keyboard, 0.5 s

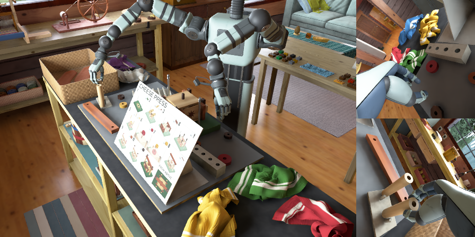R -416 674 1383, 0 100 0, -55 0 -83, 18, tips 12 23 104, 21 54 105, 6 53 105, -8 34 52. L 171 659 1021, 0 100 0, -33 0 94, 10, tips 13 -23 104, 13 -56 106, 5 -37 63, -8 -34 56. Base. Camera 1633, 0 55 84, 100 0 0

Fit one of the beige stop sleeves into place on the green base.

R> d13 r68 w7 q1 x15 index -1 -1 0 ring 0 0 -3
